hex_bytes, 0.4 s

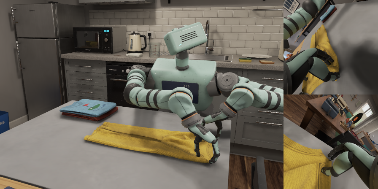R 209 424 709, -1 100 0, 76 0 -65, 35, tips 13 15 104, 18 63 105, 3 63 105. L 264 424 853, 0 100 0, 99 0 -15, 35, tips 12 -16 105, 18 -63 105, 3 -63 105. Base. Camera 1242, 0 28 96, 100 0 0

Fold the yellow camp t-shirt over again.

8058038208008008008F88008008008008008008008008008007FA82D800800800929800800800800800800800800800800800800
